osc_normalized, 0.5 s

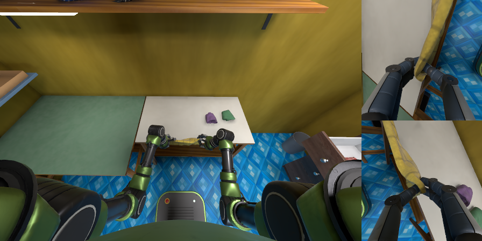R 508 -140 114, 59 41 -70, 81 -31 50, 0, tips 0 -7 146, 12 5 147, -12 5 147. L 513 92 90, 52 -16 -84, -86 -13 -50, 0, tips 0 6 146, 12 -6 148, -12 -7 148. Base. Head 0 54. Camera 106 0 913, 58 0 -81, 0 -100 0

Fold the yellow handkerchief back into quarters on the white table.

[0.005, -0.001, -0.016, 0.000, 0.000, 0.000, 1.00, 0.000, 0.000, 0.000, 0.000, 0.000, 0.000, 0.000, 0.000, 0.000, -0.003, 0.003, -0.012, 0.000, 0.000, 0.000, 1.00, 0.000, 0.000, 0.000, 0.000, 0.000, 0.000, 0.000, 0.000, 0.000, 0.000, 0.000, 0.000, 0.000, 0.000]
